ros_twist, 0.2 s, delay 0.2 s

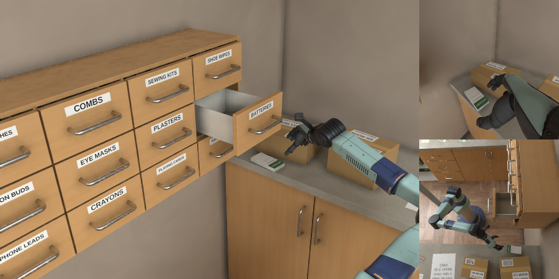R -4 -689 1073, 53 -35 -77, -35 -92 18, 76, tips 15 2 124, 24 92 126, 6 92 125, -10 40 66, -21 39 59. Camera 327 602 1785, -3 -89 -46, -100 5 -4

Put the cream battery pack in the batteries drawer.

twist: {linear: {x: 0.047, y: -0.090, z: -0.109}, angular: {x: 0.17, y: 0.18, z: -0.40}}
gripper: {position: 0.075}
thumb: {thumb_x: 0.000, thumb_y: 0.000, thumb_z: 0.000}
index: {index_x: 0.000, index_y: 0.000, index_z: 0.000}
middle: {middle_x: 0.000, middle_y: 0.000, middle_z: 0.000}
ring: {ring_x: 0.000, ring_y: 0.000, ring_z: 0.000}
little: {little_x: 0.000, little_y: 0.000, little_z: 0.000}
